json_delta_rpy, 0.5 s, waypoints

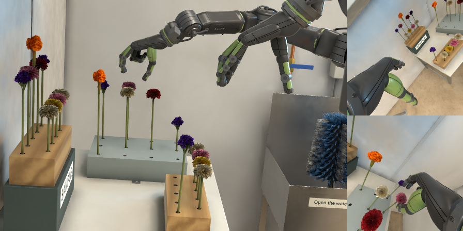R 644 -411 291, 24 -6 -97, 91 -34 25, 53, tips 15 13 125, 24 81 125, 6 81 125, -10 41 66, -21 39 60. L 532 335 427, 0 0 -100, -87 50 0, 96, tips 15 12 123, 21 -106 124, 4 -106 125, -13 -107 122, -28 -104 102. Base. Camera 906 1318 631, -21 -94 -26, -98 20 8

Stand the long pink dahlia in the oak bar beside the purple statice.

{"right": {"position": {"x": 1.4, "y": -24.4, "z": -1.2}, "rotation": {"roll": -0.3, "pitch": -0.1, "yaw": -0.3}, "thumb": {"thumb_x": 0.2, "thumb_y": 0.6, "thumb_z": 0.0}, "index": {"index_x": -0.1, "index_y": -0.3, "index_z": -0.1}, "middle": {"middle_x": 0.0, "middle_y": 0.1, "middle_z": 0.0}, "ring": {"ring_x": 0.0, "ring_y": 0.0, "ring_z": -0.6}, "little": {"little_x": 0.3, "little_y": 0.0, "little_z": 0.1}}, "left": {"position": {"x": 0.0, "y": 0.9, "z": -0.3}}, "base": {"forward": 0.3, "left": 0.1, "turn_left": 0.0}}
